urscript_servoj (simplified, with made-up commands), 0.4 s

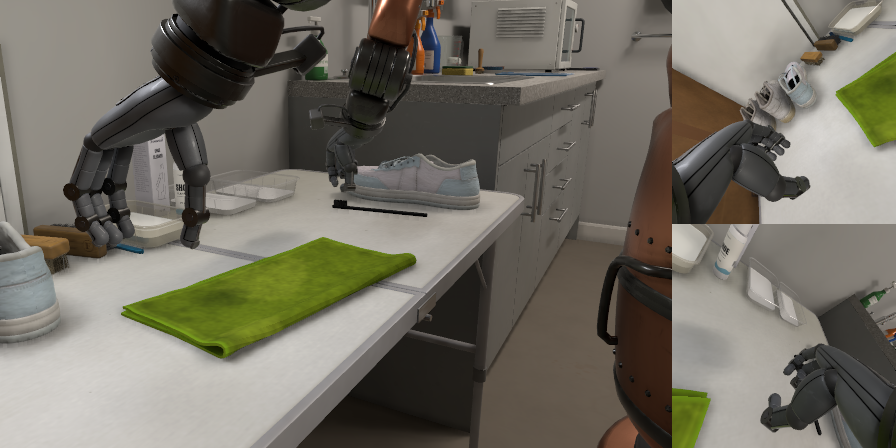R joints 29 44 -7 112 71 -41 -26, 384 -480 70, 2 0 -100, 5 -100 1, 18, tips 13 17 91, 14 60 91, 5 37 63, -8 34 56. L joints 1 71 28 65 113 -27 -160, 654 -42 154, 0 0 -100, -85 53 -1, 43, tips 13 -12 104, 18 -67 105, 3 -67 106, -11 -68 102. Torso joints 91. Camera 640 385 275, -27 -92 -28, -96 28 0
right: servoj([0.5028, 0.7606, -0.1297, 1.9533, 1.2346, -0.7122, -0.4456])
right: rq_move(197)
right: set_thumb([0.013, 0.017, 0.091])
right: set_index([0.014, 0.060, 0.091])
right: set_middle([0.005, 0.037, 0.063])
right: set_ring([-0.008, 0.034, 0.056])
left: servoj([0.0225, 1.2386, 0.4918, 1.1396, 1.9725, -0.4799, -2.7908])
left: rq_move(120)
left: set_thumb([0.013, -0.012, 0.104])
left: set_index([0.018, -0.067, 0.105])
left: set_middle([0.003, -0.067, 0.106])
left: set_ring([-0.011, -0.068, 0.102])
set_torso([0.091])

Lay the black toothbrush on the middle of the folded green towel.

right: servoj([0.5850, 0.7570, -0.1673, 1.8848, 1.4545, -0.7096, -0.4713])
right: rq_move(204)
right: set_thumb([0.013, 0.019, 0.091])
right: set_index([0.014, 0.059, 0.091])
right: set_middle([0.006, 0.037, 0.063])
right: set_ring([-0.008, 0.033, 0.056])
left: rq_move(118)
left: set_thumb([0.013, -0.011, 0.105])
left: set_index([0.017, -0.068, 0.106])
left: set_ring([-0.011, -0.067, 0.102])
